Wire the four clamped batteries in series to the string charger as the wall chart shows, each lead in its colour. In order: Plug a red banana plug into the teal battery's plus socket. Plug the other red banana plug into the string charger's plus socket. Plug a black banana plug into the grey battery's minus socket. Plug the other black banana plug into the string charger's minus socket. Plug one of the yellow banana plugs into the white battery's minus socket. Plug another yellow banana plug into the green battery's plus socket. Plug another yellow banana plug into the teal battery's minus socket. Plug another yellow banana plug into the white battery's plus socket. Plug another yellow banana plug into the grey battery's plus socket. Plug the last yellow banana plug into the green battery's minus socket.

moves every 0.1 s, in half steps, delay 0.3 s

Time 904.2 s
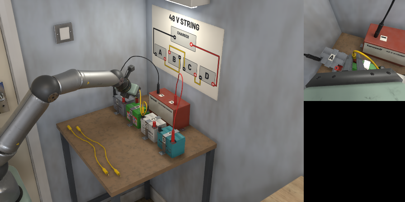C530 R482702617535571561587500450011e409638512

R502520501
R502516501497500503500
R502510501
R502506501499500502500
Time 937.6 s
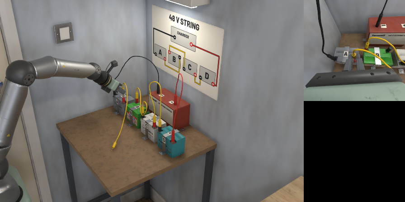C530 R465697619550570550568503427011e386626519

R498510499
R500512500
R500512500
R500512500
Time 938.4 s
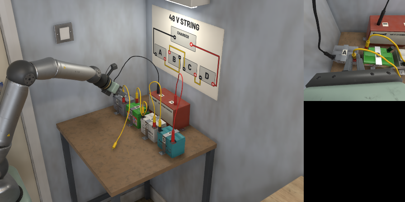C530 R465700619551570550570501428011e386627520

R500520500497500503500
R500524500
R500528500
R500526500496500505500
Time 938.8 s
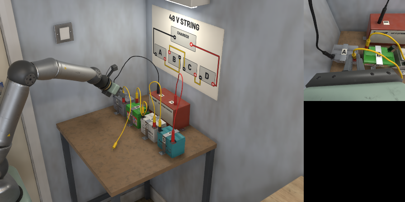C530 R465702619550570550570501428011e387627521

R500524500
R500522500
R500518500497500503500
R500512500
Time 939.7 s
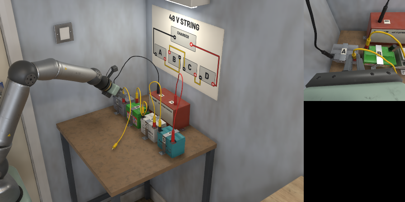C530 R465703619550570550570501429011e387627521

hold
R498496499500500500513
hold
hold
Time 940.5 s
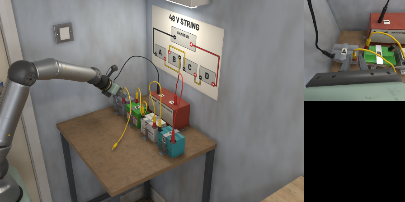C530 R465702619550571550570501428024e387627521

R476492453477494514500
R481498451471492518500
R486504449470490520500
R492506447467490521500
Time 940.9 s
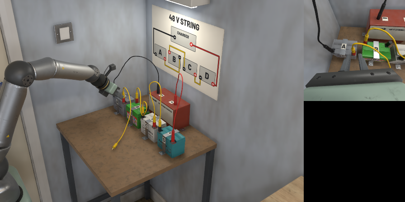C530 R460700611544579544572498431024e387625515

R496510446467490521500
R498512447467490521508
R501512446467492521500
R502512449468492519514
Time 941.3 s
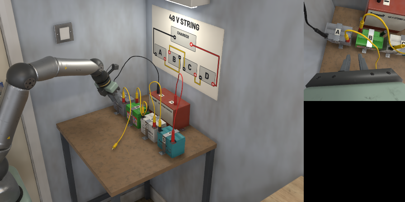C530 R458701601530591528577494436024e389626513

R504514448468490519500
R506514448467490521506
R506514448467492521500
R505514450468492519507
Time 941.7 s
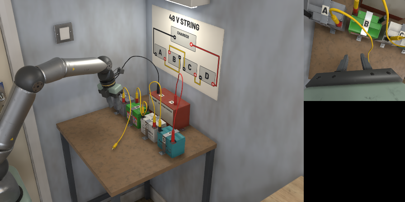C530 R458704589514599507582492444038e395629514

R505514450468490519500
R506514448468490519506
R506514448468492519500
R505512450468492519507
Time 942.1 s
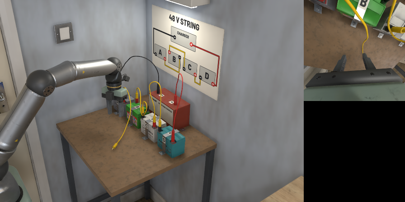C530 R459707578498599483587493452051e403635518

R505512450468490519500
R505512450469490517500
R505514452474492515500
R505510461480496511500
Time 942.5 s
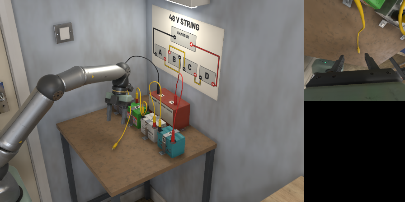C530 R460710566485590460591497459064e409642522

R502504479489498506500
R499502497497498501503
R500500500500500500500
hold
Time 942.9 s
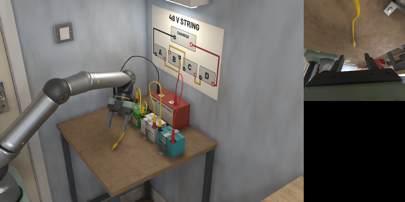C530 R461712557478580444593500464064e414647524

hold
hold
R497516492496500500481e509506495
R493534484490500502460e512510496
R493548480487498505471
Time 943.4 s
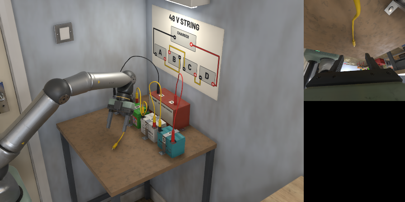C530 R461712557478580444593500464067e414647525

R493552480487498505500
R494554482490500504500
R496546488492500503500
R498536495
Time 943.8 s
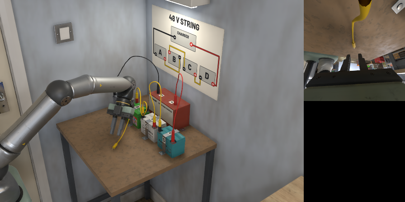C530 R460720553477575438594500465024e417650525

R498526499498500499500
R500514500
hold
hold
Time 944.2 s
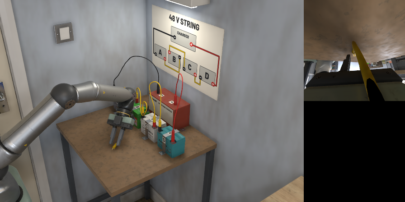C530 R459729551475571434594500465024e419653526

R500502500500500500476
hold
hold
hold
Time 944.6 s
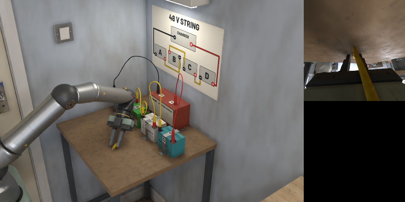C530 R459730551475571434594500465022e419654527

hold
hold
R503480503506502496500
R505456509513506490500
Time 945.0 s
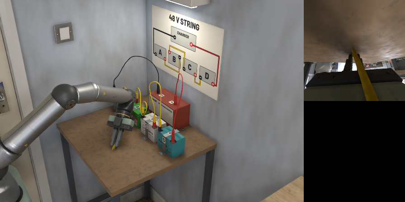C530 R459730551475570433594500465011e419654527

R508444518519510484500
R511446531524514479500
R516450539524516478500
R517454542525516476500
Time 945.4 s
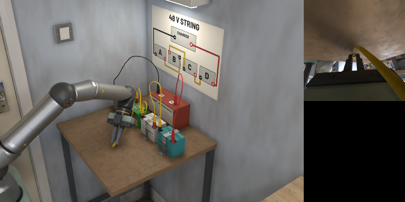C530 R460725552477574437593498463011e417650525

R518460544527516477500
R516462545527516477500
R518466546526516478500
R518464546524516478500
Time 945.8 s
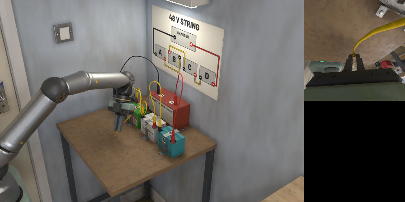C530 R463714560485588454587490452011e412644522

R518466546525516476500
R518468546527514477500e480482485
R520472545527514477500e484484487
R525474545525516476500e482484491
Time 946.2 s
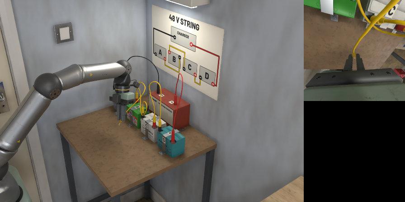C530 R467706570497596474578486439011e407639521

R525476545525516476500
R532480543527514477500
R536484539527514477500
R539488538527516477500
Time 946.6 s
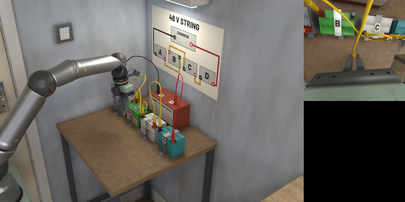C530 R473699582515599495565486426011e402635518

R540492534525516476500
R543496531525516476500
R547500528525514476500
R548504524524514478500
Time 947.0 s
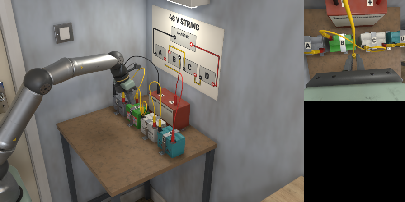C530 R481695591533594511554491416011e400633518

R545508521520512482500
R539508516514508486500
R523506507508504492500
hold
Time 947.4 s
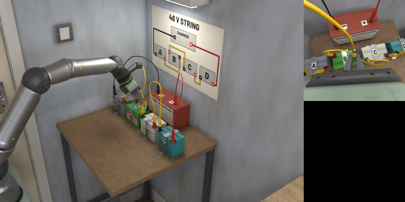C530 R491696597551583523543499410011e400633519

R500500500
hold
hold
R500502500501500498500
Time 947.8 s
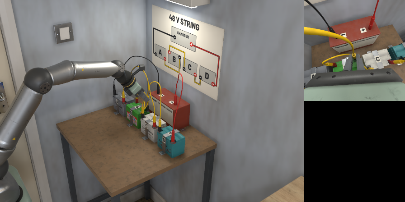C530 R495696598555579525540501408011e400634520

R502506501502500494500
R500508500503500493500
R500508500502500494500
R500508500
R500512500
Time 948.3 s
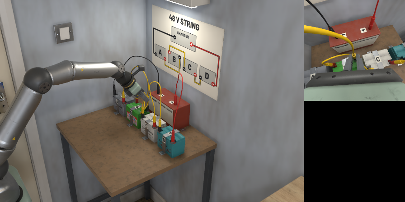C530 R495697598557578526540501409011e400634520

R500512500
R500512500
R500512500
R502516501
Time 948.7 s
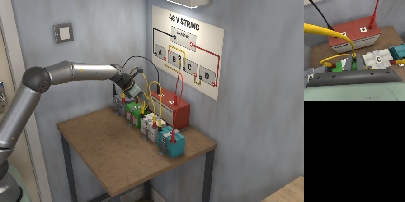C530 R495699598559576527540501408011e399633520

R502518501498500504500
R502518501
R502520501
R502524501497500503500
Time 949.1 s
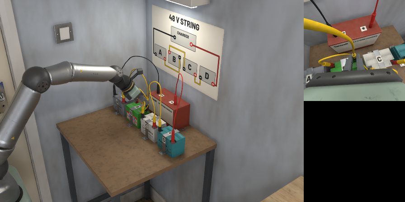C530 R495701598559576527540501409011e399633521

R502526501
R502530501498500506500
R502530501
R502530501
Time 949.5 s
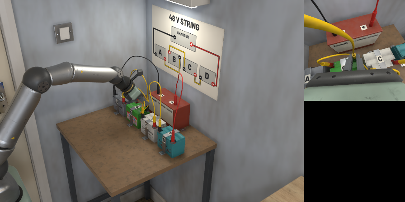C530 R495702598559576527541501409011e399634521

R502526501
R502522501498500506500
R502516501498500504500
R502512501
R502506501499500502500
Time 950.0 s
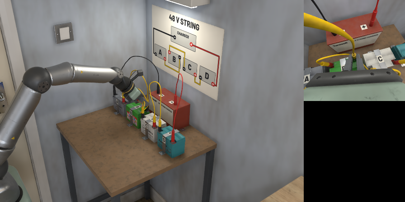C530 R495702598559576527541501409011e399634521

R500502500
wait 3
R502508501498500504500
R502512501498500506500
R502516501
R502522501
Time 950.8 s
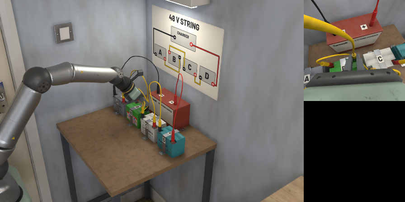C530 R495702598559576527541501409011e399634521

R502526501498500506500
R502532501
R502536501495500507500
hold
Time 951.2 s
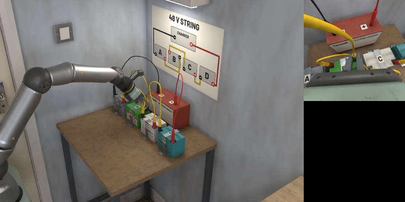C530 R495702598558577527541501409011e400634521

hold
R502532501497500507500
R502528501
R502522501498500506500
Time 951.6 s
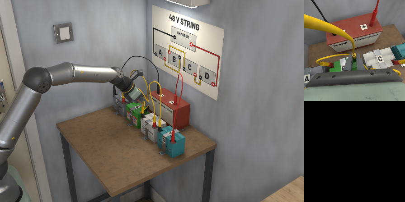C530 R495702598558577527541501409011e400634521

R502516501498500504500
R502512501
R502506501499500502500
R502504501
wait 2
R500506500501500498500
R500508500502500494500
R500514500502500494500
